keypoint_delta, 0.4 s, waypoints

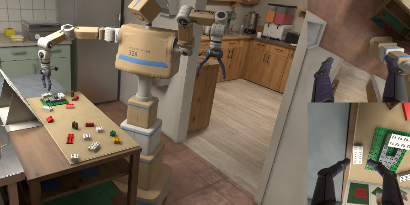R -674 750 1908, 0 100 0, 67 0 -74, 43, tips 0 -30 146, 0 30 147. L 357 448 1553, 0 100 0, -93 0 36, 126, tips 0 75 146, 0 -74 147. Base. Camera 831, 3 38 92, 100 -9 0

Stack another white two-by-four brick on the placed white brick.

R498547499497499505503499497t500501500i500500500 L499499501500501499500500499 B500500500
